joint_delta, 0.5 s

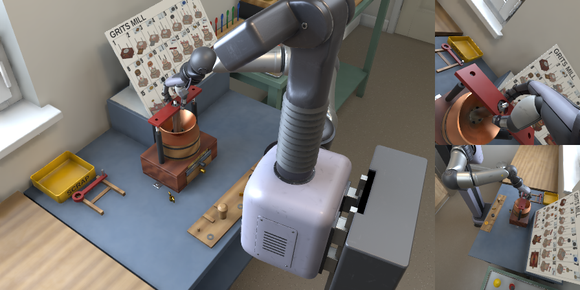R joints 96 86 83 111 -114 -60 42, 494 -343 1013, 1 0 -100, 98 -17 1, 34, tips 12 16 105, 19 63 106, 6 63 105, -9 36 47. Torso joints 818. Base. Camera -55 506 1795, 32 -65 -69, -90 -44 -1

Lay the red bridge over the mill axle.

R492500492498496517513485t502529491i499485497m499486495r500500500
